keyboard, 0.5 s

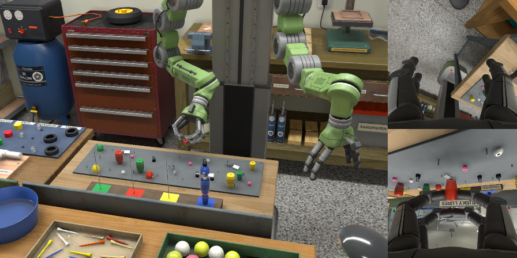R -56 784 1272, -37 63 -68, 88 1 -47, 15, tips 18 -17 131, 18 14 130, -18 6 127, -18 -7 127. L 392 709 986, 1 100 0, -95 1 -31, 126, tips 18 74 147, 18 -74 147, -18 -74 147, -18 74 147. Base. Camera 871, -1 50 87, 100 2 0

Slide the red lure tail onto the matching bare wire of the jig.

R> d1 f21 w17 k20 e6 j12 x15
